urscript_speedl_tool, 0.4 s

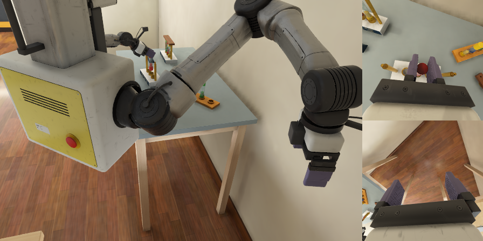R 284 350 359, 15 99 3, -17 6 -98, 94. L -147 498 1339, 77 55 33, 39 0 -92, 23. Base. Camera 658, 3 58 81, 100 -5 0

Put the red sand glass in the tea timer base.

speedl(in_tool([0.000, 0.000, 0.000, 0.00, 0.00, 0.00]), a=5) # right
rq_move(0) # right
speedl(in_tool([-0.038, 0.002, 0.024, 0.00, 0.00, 0.00]), a=5) # left
rq_move(220) # left
set_base([0.000, 0.000, 0.000])
